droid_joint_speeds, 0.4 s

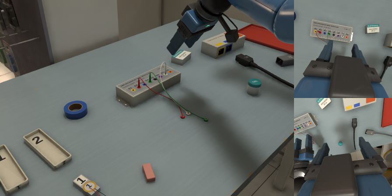R joints -10 29 85 0 -114 10, 586 -124 285, 0 0 -100, 0 -100 0, 94. L joints -20 7 85 -17 -64 30, 578 98 150, 54 8 -84, 13 -99 -1, 60. Torso joints 831. Camera 21 612 486, 67 -48 -56, -58 -81 0

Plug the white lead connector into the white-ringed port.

[0.00, 0.00, 0.00, 0.00, 0.00, 0.00, 0.00, -0.01, -0.01, 0.05, 0.00, -0.04, 0.00, 0.01, 0.000]
